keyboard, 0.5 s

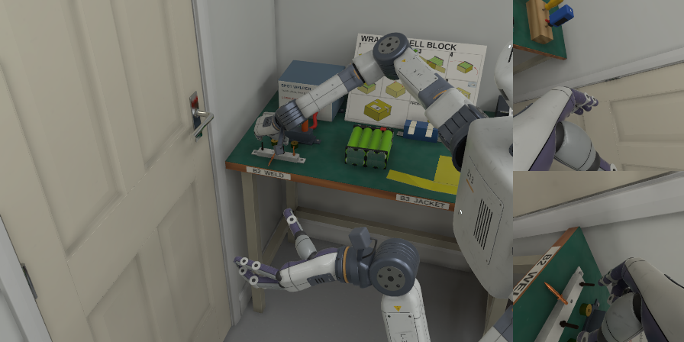R -6 1006 1553, 22 81 54, -93 0 37, 50, tips 15 3 124, 15 91 128, 6 44 75, -9 40 66, -22 39 59. L -22 676 734, -61 -8 79, 73 -44 52, 96, tips 15 12 123, 21 -106 124, 4 -106 125, -13 -107 122, -28 -104 102. Camera 1073, -3 59 81, 100 6 0

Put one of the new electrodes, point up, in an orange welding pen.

R> a1 f30 s21 k2 e5 j1 x26 thumb 2 18 -16 index 2 -14 -18
